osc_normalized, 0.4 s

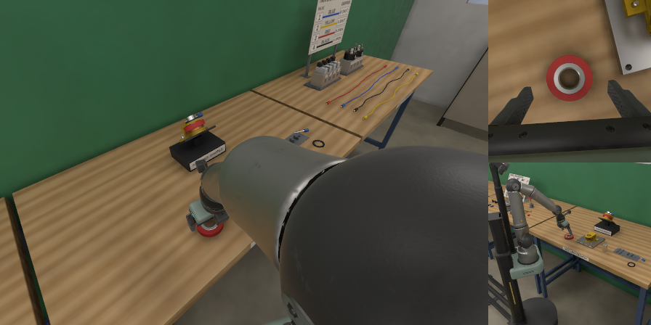R 387 119 68, 34 12 -93, 33 -95 0, 103. Base. Head -15 42. Camera 13 128 593, 72 -20 -67, -26 -96 0

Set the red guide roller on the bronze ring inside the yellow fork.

[0.040, 0.009, -0.132, -0.012, 0.011, 0.001, -0.88, 0.000, 0.000, 0.000, 0.000, 0.000]
